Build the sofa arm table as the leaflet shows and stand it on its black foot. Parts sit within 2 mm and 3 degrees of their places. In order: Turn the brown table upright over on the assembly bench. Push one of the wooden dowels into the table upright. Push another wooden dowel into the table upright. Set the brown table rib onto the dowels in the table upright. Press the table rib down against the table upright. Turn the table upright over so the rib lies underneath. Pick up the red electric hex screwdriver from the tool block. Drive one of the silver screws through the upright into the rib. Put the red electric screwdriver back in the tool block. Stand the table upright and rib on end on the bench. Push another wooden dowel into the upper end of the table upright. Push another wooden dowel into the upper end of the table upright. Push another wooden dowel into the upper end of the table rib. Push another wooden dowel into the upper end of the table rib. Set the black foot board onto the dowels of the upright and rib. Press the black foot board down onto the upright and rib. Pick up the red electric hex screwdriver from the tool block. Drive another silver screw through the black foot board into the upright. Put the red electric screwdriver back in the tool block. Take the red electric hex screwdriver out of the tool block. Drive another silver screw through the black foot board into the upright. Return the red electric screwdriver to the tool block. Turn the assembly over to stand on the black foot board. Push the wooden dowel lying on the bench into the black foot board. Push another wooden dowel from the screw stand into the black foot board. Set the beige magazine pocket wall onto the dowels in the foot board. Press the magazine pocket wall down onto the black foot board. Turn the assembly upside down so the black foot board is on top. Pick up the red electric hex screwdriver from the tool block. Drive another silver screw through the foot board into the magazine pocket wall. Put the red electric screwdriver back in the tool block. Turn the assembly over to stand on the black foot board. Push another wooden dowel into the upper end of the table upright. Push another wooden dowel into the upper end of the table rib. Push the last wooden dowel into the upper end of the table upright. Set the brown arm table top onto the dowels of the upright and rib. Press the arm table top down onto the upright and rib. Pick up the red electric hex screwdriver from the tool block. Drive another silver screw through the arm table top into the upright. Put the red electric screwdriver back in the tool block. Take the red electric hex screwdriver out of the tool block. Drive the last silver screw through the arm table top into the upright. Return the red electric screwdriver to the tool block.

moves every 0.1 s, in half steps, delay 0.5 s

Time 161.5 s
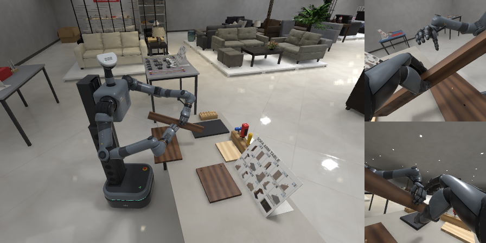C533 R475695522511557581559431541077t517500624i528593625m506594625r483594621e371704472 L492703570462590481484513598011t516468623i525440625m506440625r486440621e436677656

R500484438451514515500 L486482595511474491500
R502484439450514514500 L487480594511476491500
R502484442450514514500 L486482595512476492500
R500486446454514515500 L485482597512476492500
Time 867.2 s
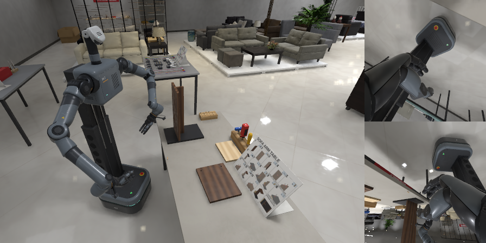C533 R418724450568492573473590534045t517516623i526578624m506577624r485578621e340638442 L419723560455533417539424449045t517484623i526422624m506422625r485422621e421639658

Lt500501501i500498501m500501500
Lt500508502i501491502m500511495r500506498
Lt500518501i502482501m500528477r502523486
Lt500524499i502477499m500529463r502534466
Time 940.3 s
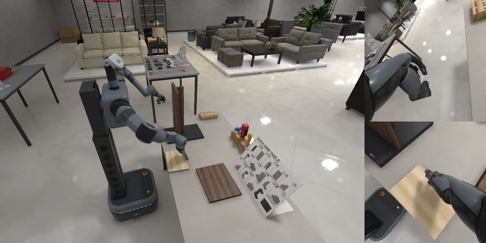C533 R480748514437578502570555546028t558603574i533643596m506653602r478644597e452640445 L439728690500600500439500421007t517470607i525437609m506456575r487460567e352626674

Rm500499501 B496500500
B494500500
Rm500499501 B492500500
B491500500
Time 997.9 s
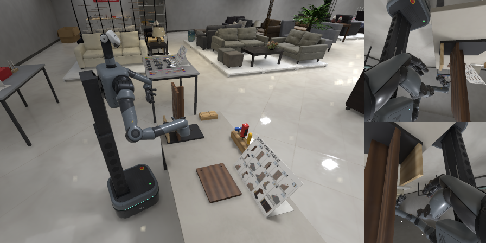C533 R475697555473474593437578504046t517515624i526578625m506578625r485578621e423665470 L436698662558476422535421551046t517485624i526422625m506422625r485422621e356631688

B504500493
R496498504 L494500502500498500500
hold
hold
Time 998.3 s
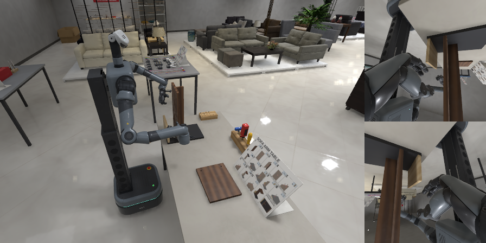C533 R482698542488474596438578514046t517515624i526578625m506578625r485578621e418665467 L460699654545476414543422545046t517485624i526422625m506422625r485422621e381631692

R502500498
hold
hold
hold
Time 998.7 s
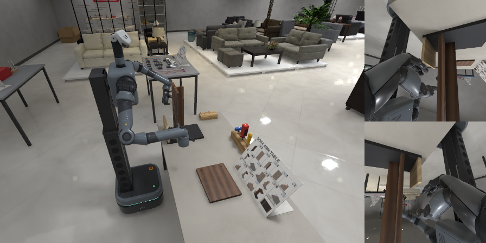C533 R483697539492474596439578516046t517515624i526578625m506578625r485578621e417665467 L466699651542476413545422543046t517485624i526422625m506422625r485422621e388631693

R503514514495500516500 L502514492495500516500e504524492
R509532526491500532500 L505530482491500532500e509548484
R513538531492500538500 L509536480490502538500e515550479
R513538531490500540500 L511534480490502538500e517550477
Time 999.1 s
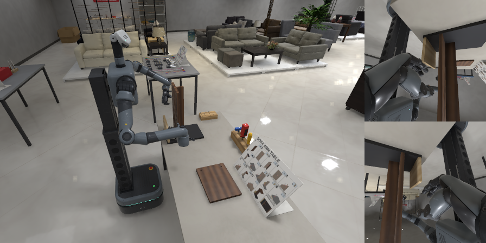C533 R483697539492474596439578516046t517515624i526578625m506578625r485578621e417665467 L465699652543476413544422543046t517485624i526422625m506422625r485422621e387631693

R511536532488500539500 L509534480490500538500e523542477
R509534532490500538500 L505534478490500538500
R509534530490502538500 L505532478490502538500
R511536530490502538500 L507534480490502538500
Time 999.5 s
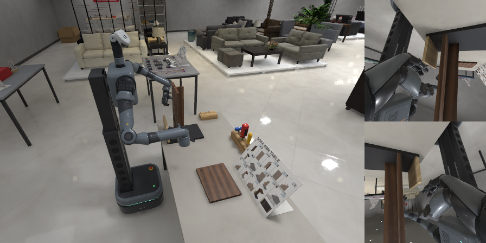C533 R484701542495476597430570514046t517515624i526578625m506578625r485578621e420666468 L466702650545478414553429546046t517485624i526422625m506422625r485422621e388636691

R513536531490500538500 L509534480492500538500
R513536531490500538500 L509534480492500538500
R511536532490500536500 L509534480490500536500
R507534534489500534500e545498532 L509534476490500536500
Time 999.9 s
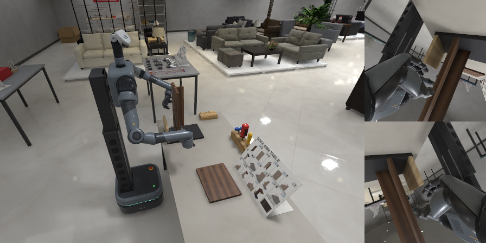C533 R487709549501483599412547509046t517515624i526578625m506578625r485578621e429669474 L468710645550485415571452551046t517485624i526422625m506422625r485422621e394646686

R502532540491500526500e537498526 L511530468493502526500
R498526540495500514500e519506527 L514524461497500514500
R495514526498500506500e505506520 L507516474500500506500
R496504508e500500506 L500504492
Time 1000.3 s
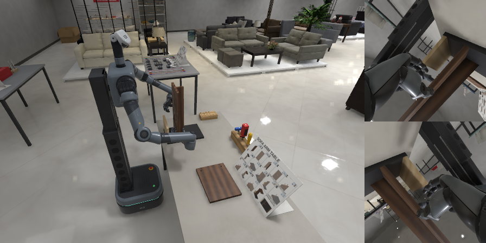C533 R490719556506494600402516507046t517515624i526578625m506578625r485578621e440671484 L470719640553495416583483553046t517485624i526422625m506422625r485422621e405654678

hold
L500500500
hold
hold
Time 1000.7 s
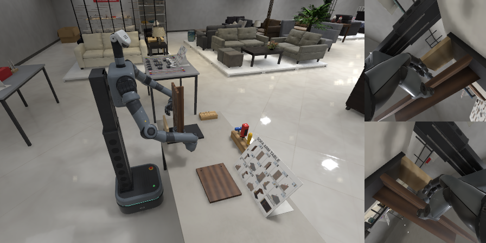C533 R490725564506499600400500506046t517515624i526578625m506578625r485578621e445672489 L473725634553499416584500553046t517485624i526422625m506422625r485422621e410658673

hold
R488498509 L499498484
R479498521 L499498470
R483498533 L506500462
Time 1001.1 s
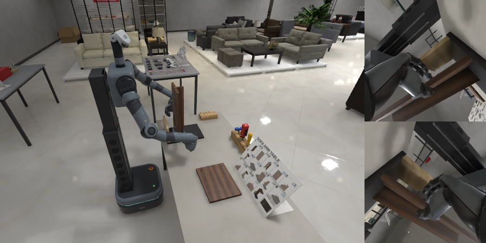C533 R490725565506500600400500506046t517515624i526578625m506578625r485578621e445672490 L472725633553500415585500553046t517485624i526422625m506422625r485422621e411658672

R492500540 L514500459
R500500544 L522500459
R502500542 L524500463
R501500528 L515500477
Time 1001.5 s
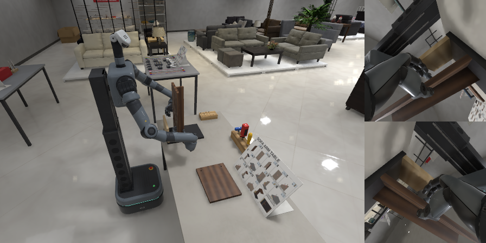C533 R488725566506500600400500506046t517515624i526578625m506578625r485578621e443672490 L473725631553500415585500553046t517485624i526422625m506422625r485422621e410658672

hold
hold
Rt500504500i500497500m500497500r500497500 Lt500496500i500503500m500503500r500502500
Rt500506500i499495500m500494500r500495500 L500500500t500494500i499506500m500505500r500505500
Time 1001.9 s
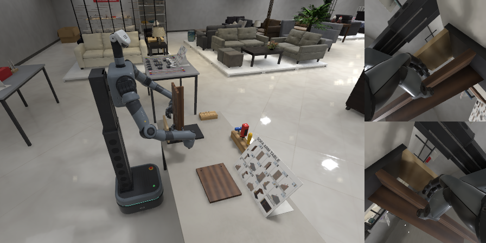C533 R487725575506500600400500506046t517515624i526578625m506578625r485578621e444674494 L476725622553500415585500553046t517485624i526422625m506422625r485422621e412659670

Ri499495500r500495500 Lt500494500m500506500
Rt500505500i499494500m500494500r500495500 Lt500495500i499506500m500506500r500505500
Rt500504500i499494500m500494500r500495500 Lt500495500i499506500m500506500r500505500
Rt500504500i499494500m500494500r500495500 Lt500495500i499506500m500506500r500505500
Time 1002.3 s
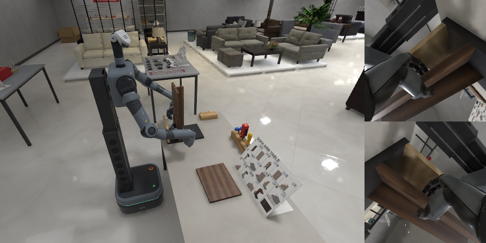C533 R487725578506500600400500506046t517515624i526578625m506578625r485578621e444674494 L477725620553500415585500553046t517485624i526422625m506422625r485422621e412660670

Rt500504500i499494500m500494500r500495500 Lt500495500i499507500m500506500r500505500
Rt500504500i499494500m500494500r500495500 Lt500495500i499507500m500506500r500505500
Rt500504500i499494500m500494500r500495500 Lt500495500i499507500m500506500r500504500
Rt500504500i500498499m500499499r500495500 Lt500495500i500503500m500506500r500505500
